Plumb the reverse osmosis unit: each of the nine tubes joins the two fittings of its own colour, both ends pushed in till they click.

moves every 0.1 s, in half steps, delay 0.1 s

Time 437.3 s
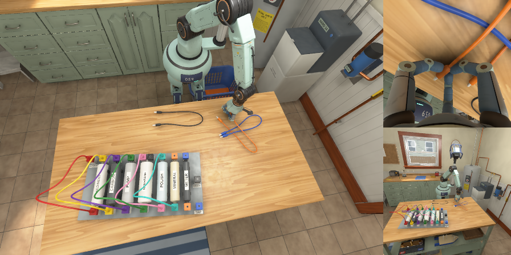C564 R564732386495600507415500448010t500484632i509508631m493507631e538596420

R500470500
hold
hold
R500500500
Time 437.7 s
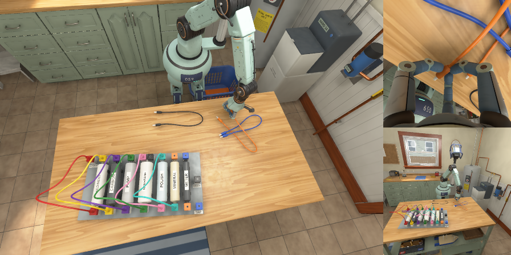C564 R564728386495600507415500448010t500484632i509508631m493507631e537594422

hold
R501484498498502496500
R506456492492506491500
R511424488485508486500
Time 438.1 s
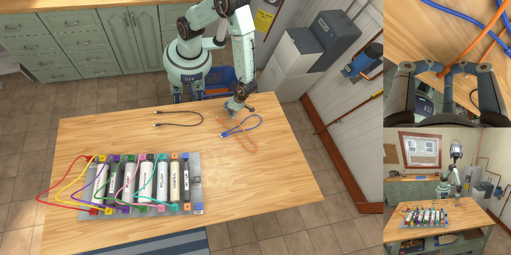C564 R565725386497600506414501449010t500484632i509508631m493507631e536593423

R514400485483510483500
R514384481481512479500
R516384475480512480500
R517386470480510480500t500511494i489491491m509492492
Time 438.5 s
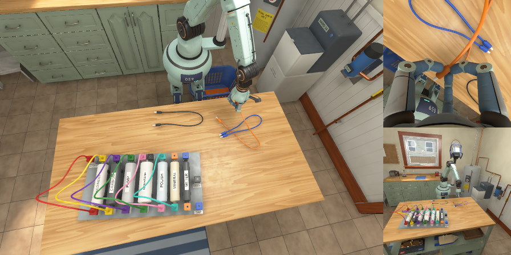C564 R569700381513599490410507456010t500484632i509508631m493507631e524578439

R519392464480510480500t500513493i488490490m510491491
R519398457481510481500t500514492i486489488m512490489
R519408454483510483500t500514491i486489487m513489488
R517418450483510483500t500514491
